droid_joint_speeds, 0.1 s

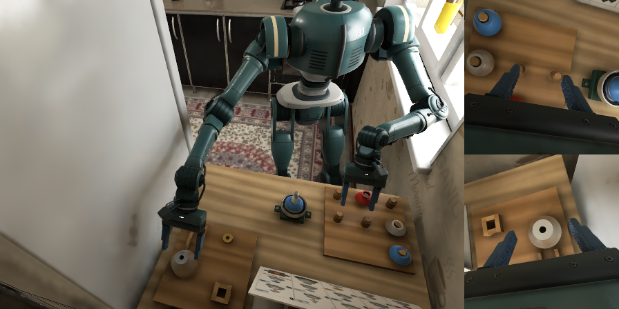R joints 52 40 -22 46 -143 58 7, 660 -557 100, 58 -22 -79, -35 -94 0, 88. L joints 61 11 -68 84 -143 80 45, 565 -24 101, 48 -15 -86, -33 -94 -2, 70. Torso joints 436. Base. Camera 987 -394 820, -68 0 -73, 6 100 -6

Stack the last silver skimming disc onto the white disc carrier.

[0.00, 0.00, 0.00, 0.01, 0.00, 0.00, 0.01, 0.20, -0.06, 0.21, 0.11, -0.01, -0.19, 0.10, 0.47, 0.36, 0.000, 0.000, 0.000, 0.00]
